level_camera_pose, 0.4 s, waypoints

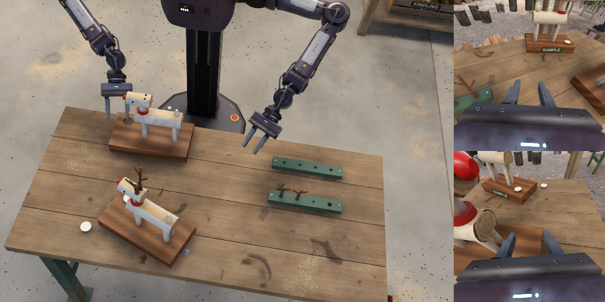R -324 1417 1080, 5 57 -82, -100 0 -6, 58. L 165 1391 940, -53 52 -67, -78 0 62, 37. Base. Camera 1547, 5 83 55, 100 -6 0
R419854520505557418400500494058 L541848485447552433422500562037 B500500500

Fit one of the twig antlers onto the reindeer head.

L574860465446550433422500563037
